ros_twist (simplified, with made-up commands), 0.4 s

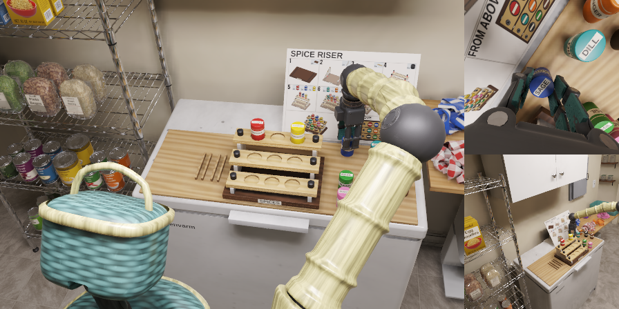R 860 -437 70, 0 0 -100, -97 -24 0, 40. Camera -277 -271 1077, 72 14 -68, 11 -99 -8

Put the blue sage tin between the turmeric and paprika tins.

twist: {linear: {x: 0.001, y: 0.000, z: 0.063}, angular: {x: 0.00, y: 0.00, z: 0.00}}
gripper: {position: 0.035}
